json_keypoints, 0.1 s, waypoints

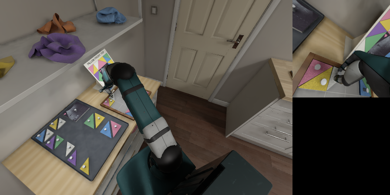R 701 9 40, -23 -8 -97, 96 11 -24, 5, tips 15 31 125, 16 59 125, 7 44 70. Base. Camera 4 129 769, 54 -37 -76, -56 -83 0
{"arm": {"points": [729.2, 19.1, 156.4, 689.2, 7.8, 43.1, 713.7, 10.5, 37.0], "thumb": [15.3, 31.3, 124.5], "index": [15.7, 59.4, 125.3], "middle": [6.8, 44.0, 70.4]}, "base": [0.0, 0.0, 0.000]}

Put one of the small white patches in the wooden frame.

{"arm": {"points": [729.2, 19.6, 158.9, 687.2, 7.6, 46.2, 715.8, 10.9, 39.1], "thumb": [15.3, 28.4, 124.6], "index": [14.8, 64.1, 125.1], "middle": [6.7, 43.9, 70.3]}, "base": [0.1, 0.0, -0.001]}
